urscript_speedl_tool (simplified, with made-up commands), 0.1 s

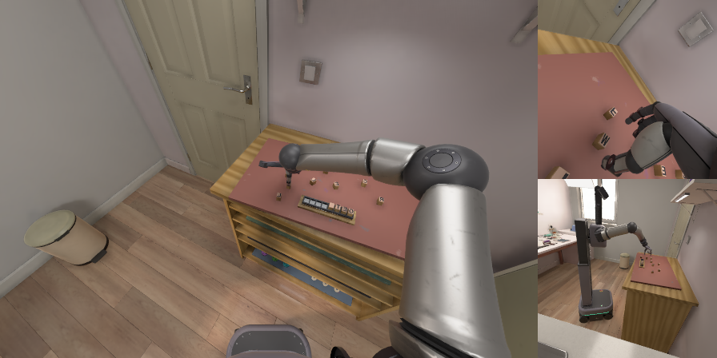R 82 503 467, 1 100 0, 33 0 94, 39, tips 13 4 104, 13 75 105, 6 37 63, -8 34 55. Base. Head 0 48. Camera 1433, 0 74 67, 100 0 0

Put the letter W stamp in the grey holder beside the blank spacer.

speedl(in_tool([0.000, 0.000, 0.000, 0.00, 0.00, 0.00]), a=5)
rq_move(132)
set_thumb([0.000, 0.000, 0.000])
set_index([0.000, 0.000, 0.000])
set_middle([0.000, 0.000, 0.000])
set_ring([0.000, 0.000, 0.000])
set_base([0.000, 0.000, 0.00])
set_head([0.00, 0.00])
